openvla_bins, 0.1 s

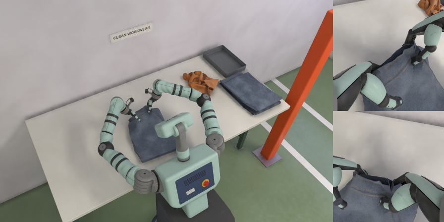R -117 4 1934, -22 97 2, -27 -9 96, 19, tips 15 31 103, 17 72 108, 3 52 107. L -176 55 1910, 72 67 16, 14 8 -99, 53, tips 13 -9 104, 17 -73 105, 3 -77 105. Base. Camera 1554, 3 -66 -75

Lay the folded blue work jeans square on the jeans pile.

128 128 128 128 128 128 12 128 128 128 128 128 128 128 128 128 127 128 128 128 127 128 142 128 127 128 128 129 128 128 129 128 128 128 128
